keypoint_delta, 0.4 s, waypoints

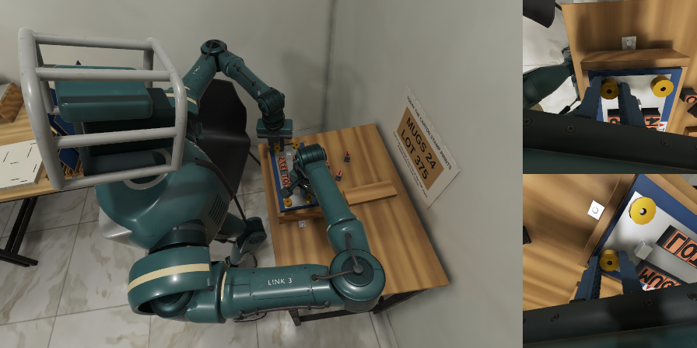R 43 767 394, 0 100 1, -77 0 64, 24. L -50 766 596, -1 100 0, 99 1 -15, 24. Base. Camera 856, -12 84 54, 99 14 0

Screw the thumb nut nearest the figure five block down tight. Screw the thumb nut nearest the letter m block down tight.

R499500500464500493537499507 L500500500472501475528501526 B500500500
